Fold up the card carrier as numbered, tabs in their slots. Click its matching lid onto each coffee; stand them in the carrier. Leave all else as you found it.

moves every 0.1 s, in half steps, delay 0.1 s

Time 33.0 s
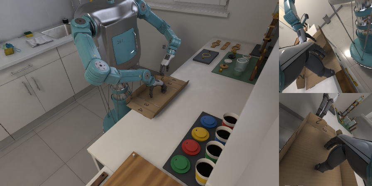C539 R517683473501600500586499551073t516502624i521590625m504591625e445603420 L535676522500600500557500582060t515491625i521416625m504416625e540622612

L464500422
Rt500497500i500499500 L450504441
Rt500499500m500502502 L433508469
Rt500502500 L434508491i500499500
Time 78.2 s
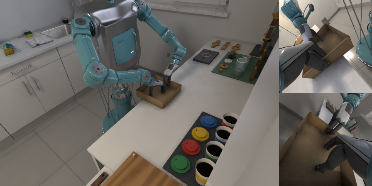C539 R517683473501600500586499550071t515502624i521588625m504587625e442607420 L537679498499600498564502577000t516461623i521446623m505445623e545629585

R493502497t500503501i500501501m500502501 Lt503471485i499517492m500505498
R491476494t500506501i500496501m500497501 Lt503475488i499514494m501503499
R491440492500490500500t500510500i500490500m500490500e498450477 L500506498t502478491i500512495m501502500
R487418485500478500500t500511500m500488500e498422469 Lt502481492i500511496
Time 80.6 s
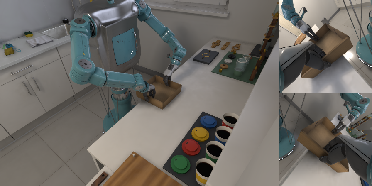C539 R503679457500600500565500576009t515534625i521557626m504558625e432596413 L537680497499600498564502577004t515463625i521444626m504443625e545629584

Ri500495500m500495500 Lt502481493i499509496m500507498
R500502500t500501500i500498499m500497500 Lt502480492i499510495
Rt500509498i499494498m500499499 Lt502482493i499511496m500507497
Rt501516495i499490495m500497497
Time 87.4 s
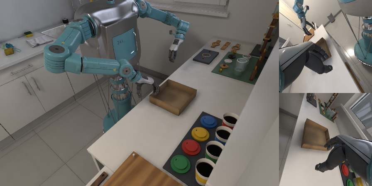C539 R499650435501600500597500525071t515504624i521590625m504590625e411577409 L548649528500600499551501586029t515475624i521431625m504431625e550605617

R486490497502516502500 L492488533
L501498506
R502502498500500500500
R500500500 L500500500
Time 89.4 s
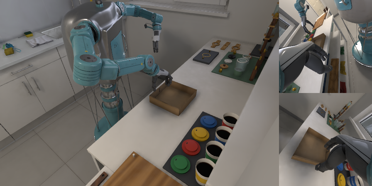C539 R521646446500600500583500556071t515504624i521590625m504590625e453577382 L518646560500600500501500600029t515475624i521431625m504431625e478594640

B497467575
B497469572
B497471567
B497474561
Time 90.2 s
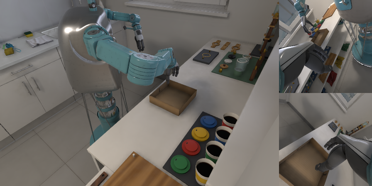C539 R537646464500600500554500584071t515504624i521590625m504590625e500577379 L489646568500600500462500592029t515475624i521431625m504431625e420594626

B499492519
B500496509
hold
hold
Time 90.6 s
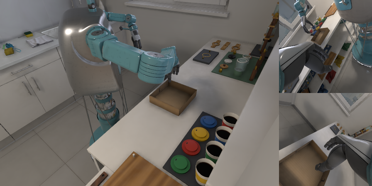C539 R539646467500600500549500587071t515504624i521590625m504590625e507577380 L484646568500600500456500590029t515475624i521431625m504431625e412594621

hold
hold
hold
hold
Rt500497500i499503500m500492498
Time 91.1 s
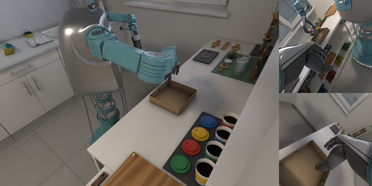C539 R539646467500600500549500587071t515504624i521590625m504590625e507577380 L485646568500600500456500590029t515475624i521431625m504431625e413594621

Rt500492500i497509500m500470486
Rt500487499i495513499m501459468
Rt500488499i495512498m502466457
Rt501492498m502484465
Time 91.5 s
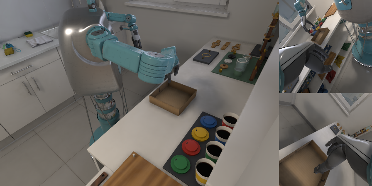C539 R539646467500600500549500587069t515493624i517602625m505553602e507577380 L485646568500600500456500590029t515475624i521431625m504431625e413594621

hold
Rt500499500m501499493
hold
Rm500500499
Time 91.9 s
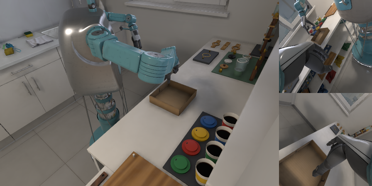C539 R539646467500600500549500587072t515488623i515606624m506544575e507577380 L484646568500600500456500590029t515475624i521431625m504431625e413594621

hold
Re495518495
Re491530492
Re491538496
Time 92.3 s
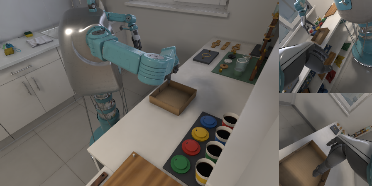C539 R539646467500600500549500587072t515488623i515606624m506544574e507578379 L484646568500600500456500590029t515475624i521431625m504431625e413594621

Re491534496
Re491532496
Re492530498
Re490534498
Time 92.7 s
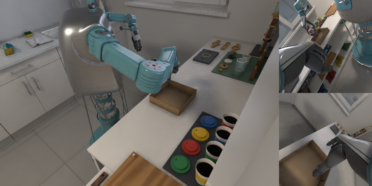C539 R539646467500600500549500587072t515488623i515606624m506544574e505585378 L484646568500600500456500590029t515475624i521431625m504431625e413594621

Re490536500
Re488538500
hold
hold
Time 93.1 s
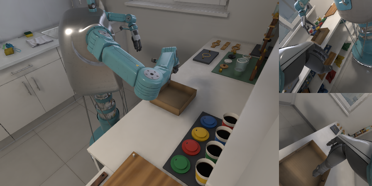C539 R539646467500600500549500587072t515488623i515606624m506544574e503593378 L484646568500600500456500590029t515475624i521431625m504431625e413594621

hold
R523506466496510497500t500501501i500498501
R546512431493520493500t500506501i500493502
R557514417493526493500t500512501i500489501
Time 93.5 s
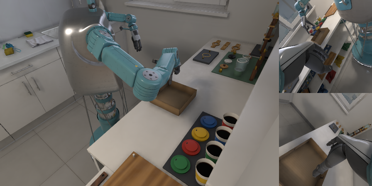C539 R543647463502600498553500585071t515488623i515605624m506544574e501593377 L485646568500600500456500590029t515475624i521431625m504431625e413594621

R557514417493526493500t500514501i500488501
R559514418491526492500i500494500
R559514418491526492500i500495500
R558512420492524490500t500498499i500499500
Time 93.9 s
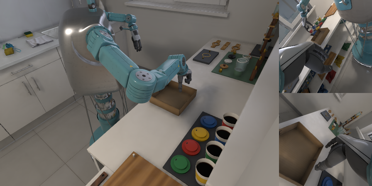C539 R555650445506599492568501573049t515504625i515592625m506544574e496590372 L484646568500600500456500590029t515475624i521431625m504431625e413594621

R556516419492524490500t500499500i500491500m500500499
R554524419491524492500t500501500i500498500m499500500
R554530421493524493500t500505500i500496500m500500499
R553542427493524493500t500513500i500490500m500500497
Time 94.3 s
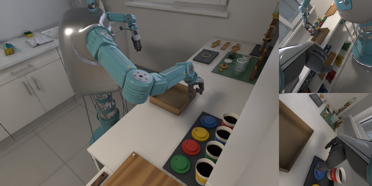C539 R567654427510598485580501560047t515503625i515587625m506544574e493589370 L484646568500600500456500590029t515475624i521431625m504431625e413594621

R548552430493522493500t500501500i500502500m500500501
R545562435493520493500
R542562443493518493500m500500502
R525540464
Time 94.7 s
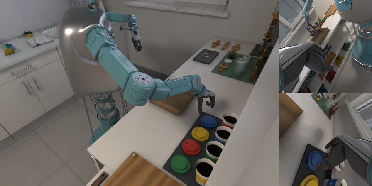C539 R577666412512597479588499547044t515507625i515587626m506544574e494593371 L484646568500600500456500590029t515475624i521431625m504431625e413594621

R509514487498504498500
hold
hold
hold
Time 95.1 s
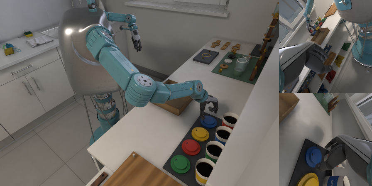C539 R579669409513597477590498544046t515505625i515589625m506544574e495595373 L484646568500600500456500590029t515475624i521431625m504431625e413594621

hold
hold
R500498502
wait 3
R502530498
R507556497
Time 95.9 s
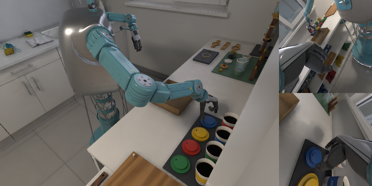C539 R579669409513597477590498544046t515505625i515589625m506544574e495595373 L484646568500600500456500590029t515475624i521431625m504431625e413594621

R504556499
R502538500
R500518500
hold
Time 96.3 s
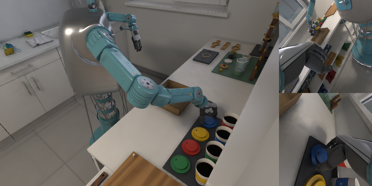C539 R580679409513597477590499544046t515505625i515589625m506544574e497600376 L485646568500600500456500590029t515475624i521431625m504431625e413594621

Rt501499500i500499500
Rt501504500i500495500m500500499
Rt501509500i501490500m500500497
R500500500t501510500i501490500
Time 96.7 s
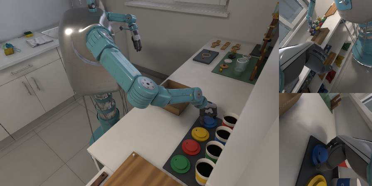C539 R580679409513597477590499544044t515506625i515586625m506544574e497601376 L484646568500600500456500590029t515475624i521431625m504431625e413594621

R500494500t501507500i500493500m500500497
R500492498t501503500i500496500m500500497
Rt501502500i500498500m500500497
Rt500501500i500499500m500500497
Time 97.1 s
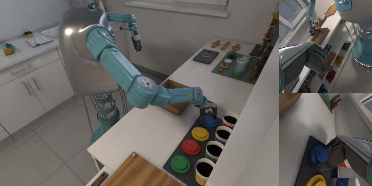C539 R580678409513597477590499544041t515508625i515585626m506544570e497600376 L484646568500600500456500590029t515475624i521431625m504431625e413594621

R500498502t500499500
Rt500504500i500496500m501500500
Rt500508500i500492500m500500499
Rt500511499i500490499m500500497
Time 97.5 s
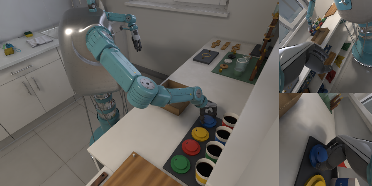C539 R580678409513597477590498544041t515508625i515584626m507544568e496600376 L484646568500600500456500590029t515475624i521431625m504431625e413594621

hold
Rt500511499i501490499m500500497
Rt500510499i501489499m500501498
hold
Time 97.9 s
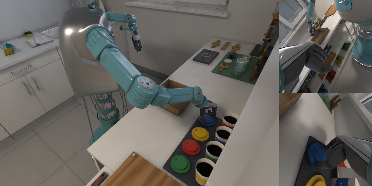C539 R580678409513597477590498544032t515514624i515579625m506544564e496600376 L484646568500600500456500590029t515475624i521431625m504431625e413594621

R498494500t501511499i501489499m500501499
R497462495
R492428490500498500500t501511499i501489499
R477420471500492500500t500506499i500496499
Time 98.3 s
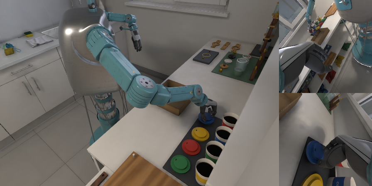C539 R580673409513597477590498544020t516522624i516569624m506545563e496598375 L485646568500600500456500590029t515475624i521431625m504431625e413594621

R460432452500488502500t499493501i499509501m500499508
R453446440500484502500
R467468459
R487490485500496500500m500500505
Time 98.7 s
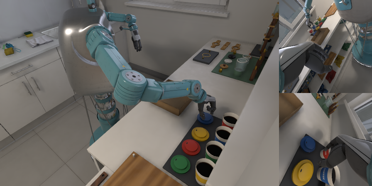C539 R572659399515596478586499552026t515518624i515576625m506544570e487586366 L484646568500600500456500590029t515475624i521431625m504431625e413594621

R500500500
hold
hold
R508514522500504500500t500499500
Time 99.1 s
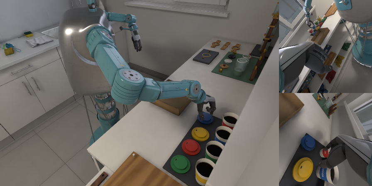C539 R571659398515597478585499553029t515517624i515577625m506544574e485584365 L484646568500600500456500590029t515475624i521431625m504431625e413594621

R518528544500508500500t500494500i500506500
R522534557500508500500t500488500i500512500
R520532555500508500500
R520532555500510500500
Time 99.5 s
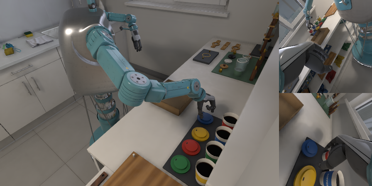C539 R575664407513597478587499548041t515509625i515585625m506544574e490590368 L485646568500600500456500590029t515475624i521431625m504431625e413594621

R519532550500510500500
R512520533
hold
hold
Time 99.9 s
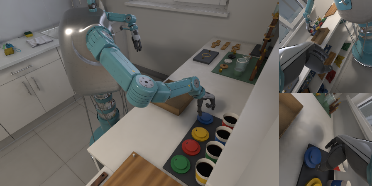C539 R578669416512597477590499544047t515505624i515589625m506544574e496598374 L485646568500600500456500590029t515475624i521431625m504431625e413594621

R500500500
hold
R500516500
R500540500
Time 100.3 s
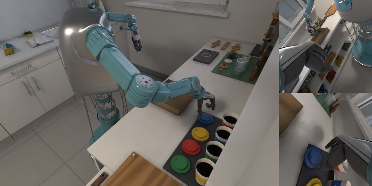C539 R578670416512597477590499544047t515504624i515589625m506544574e496598374 L485646568500600500456500590029t515475624i521431625m504431625e413594621

R500550500
R500540500
R498524500
hold
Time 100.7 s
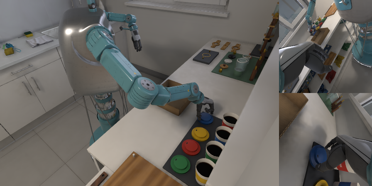C539 R578678416512597477590499544047t515504624i515589625m506544574e497602377 L485646568500600500456500590029t515475624i521431625m504431625e413594621

hold
hold
Rt500505500i500494500
Rt500511500i500488500
Rt500511500
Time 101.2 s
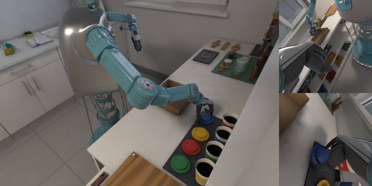C539 R578679416512597477590499544043t515507624i515585625m506544574e496602377 L484646568500600500456500590029t515475624i521431625m504431625e413594621

Rt500502500i500497500
Rt501505500i501495500m500500498
Rt501506500i501494500m500500497
Rt501510499i501490499m500500497
Rt501511499i501489499m500500497
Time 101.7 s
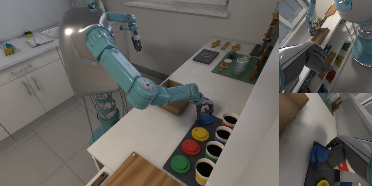C539 R578679416512597477590499544036t515511625i515581626m506544572e497602377 L484646568500600500456500590029t515475624i521431625m504431625e413594621

Rt501511499i501489499m500500497
Rm500500497
Rm500500497
R500494498
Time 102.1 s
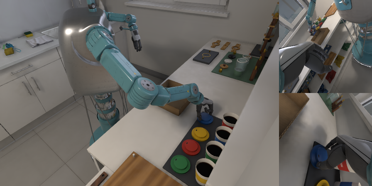C539 R578679416512597477590499544035t515512624i515580625m506544568e497602377 L484646568500600500456500590029t515475624i521431625m504431625e413594621

R499460494m500500497
R495424485500498498500
R479418459500492498500m500500497
R468434435500486500500
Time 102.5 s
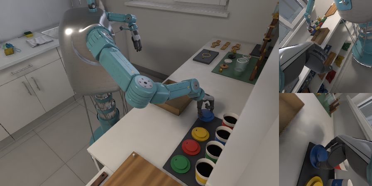C539 R577668413513596477589498545035t515512624i515580625m506544565e495598374 L485646568500600500456500590029t515475624i521431625m504431625e413594621

R461448419500484502500
R461454417502484502500
R470458415502486500500
R486464414500488500500
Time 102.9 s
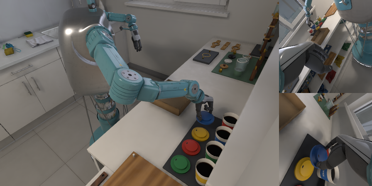C539 R569657397515597479584499555035t515512624i515580625m506544563e484583364 L484646568500600500456500590029t515475624i521431625m504431625e413594621

R524480419
R561496428
R580506434
R577506439500498500500
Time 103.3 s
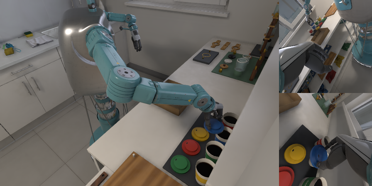C539 R576654380516597480581499558035t515512624i515580625m506544563e482581363 L484646568500600500456500590029t515475624i521431625m504431625e413594621

R546504462
R517500487
hold
R500500500
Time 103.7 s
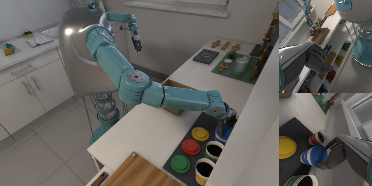C539 R584654373516597480581498559035t515512624i515580625m506544563e490588368 L484646568500600500456500590029t515475624i521431625m504431625e413594621

hold
hold
R499500504
R499502504
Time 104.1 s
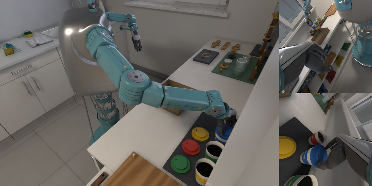C539 R584655373516597480581498559035t515512624i515580625m506544563e490588368 L484646568500600500456500590029t515475624i521431625m504431625e413594621

R500512502
R500522502
R500526502
R500524500
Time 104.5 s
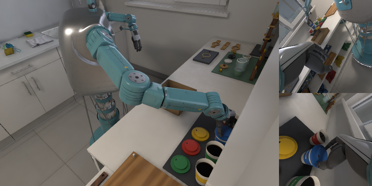C539 R584657374517597480581498559036t515511624i515580625m506544563e490589368 L484646568500600500456500590029t515475624i521431625m504431625e413594621

R498534500
R498540500
R496542499
hold
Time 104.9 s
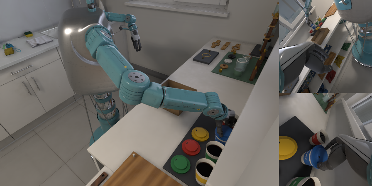C539 R584657374517596479581498558036t512510624i515579625m506544563e491589369 L484646569500600500456500590029t515475624i521431625m504431625e413594621

hold
R499520496
R499500496
R501492496
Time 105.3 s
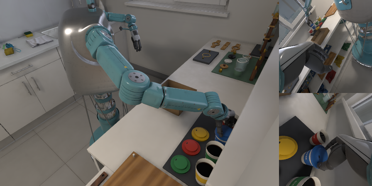C539 R584657374516596479581499558036t513511624i515580625m506544563e491589368 L484646568500600500456500590029t515475624i521431625m504431625e413594621

R500486498
Rt500511499m500501499
R500492502
hold
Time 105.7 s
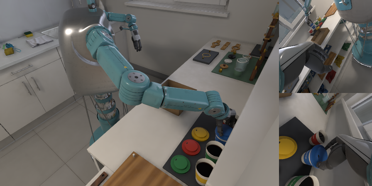C539 R584656374516597480581499559036t515512624i516580625m506545563e490588368 L484646568500600500456500590029t515475624i521431625m504431625e413594621

hold
hold
hold
hold
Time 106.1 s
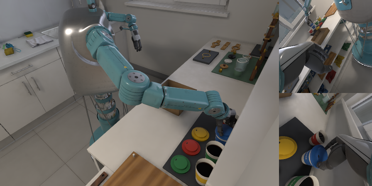C539 R584656374516597480581499559036t514512624i516580625m506545562e490588368 L484646568500600500456500590029t515475624i521431625m504431625e413594621

hold
Rt499511499i501489499
hold
hold
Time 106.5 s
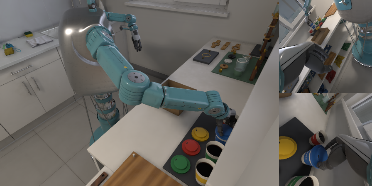C539 R584656374516597480581499559036t514512624i516580625m506545562e490588368 L485646568500600500456500590029t515475624i521431625m504431625e413594621

hold
hold
R500506500
R500512500t500508499i500492499
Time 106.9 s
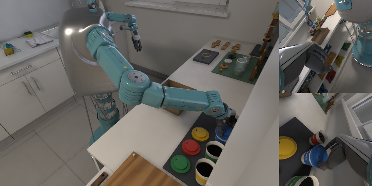C539 R584656374516597480581498559036t513512624i516580625m506545562e490588368 L485646568500600500456500590029t515475624i521431625m504431625e413594621

Rt500503500i500497500
Rt500499500i500501500
Rt500499500
Rt500498500i500502500
